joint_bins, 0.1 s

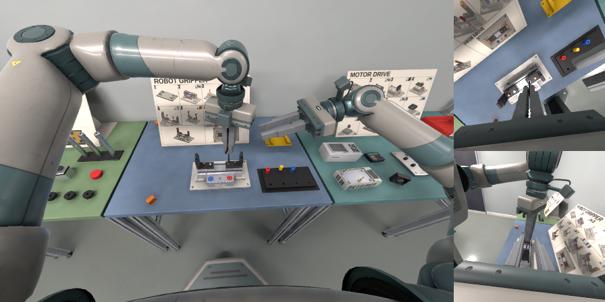R joints 53 63 -42 123 128 -55 -45, 479 -140 226, 0 94 -34, 100 0 0, 28. L joints 105 13 -91 109 105 -88 -111, 479 -33 156, -1 2 -100, -45 -89 -1, 5. Torso joints 650. Base. Camera 134 -7 524, 67 -4 -74, -6 -100 0

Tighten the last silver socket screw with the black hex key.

128 128 128 128 128 128 128 55 128 128 128 128 128 128 128 8 128 128 128 128
